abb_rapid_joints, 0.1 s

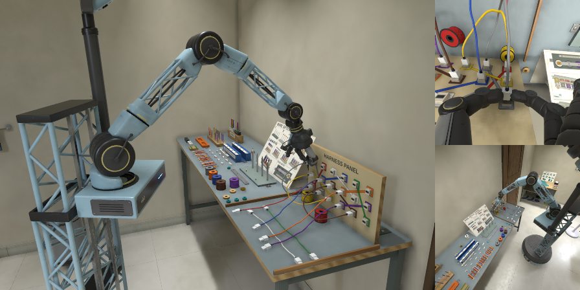R joints -35 43 -6 88 7 26 -89, 797 437 195, 34 18 -92, -43 90 2, 11, tips 0 -19 156, 30 126 156, 0 15 160, -30 126 155. Torso joints 566. Base. Camera 555 -997 719, -12 95 -29, 99 11 -4
MoveAbsJ [-35.1,43.3,-6.1,87.8,6.8,26.4,-89.4], vmax, fine, tool0;
g_MoveTo 11.4;
Set_thumb [0.0,-19.4,156.1];
Set_index [30.3,125.7,155.7];
Set_middle [0.0,15.3,159.5];
Set_ring [-30.3,126.2,155.3];
Set_torso [565.6];
Set_base [0.0,0.0,0.0];

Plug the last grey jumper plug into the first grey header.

MoveAbsJ [-34.7,43.9,-5.8,86.9,6.8,26.7,-89.7], vmax, fine, tool0;
g_MoveTo 0.0;
Set_thumb [0.0,-10.0,151.8];
Set_index [30.3,125.9,155.5];
Set_middle [0.0,-3.6,148.5];
Set_ring [-30.3,126.1,156.1];
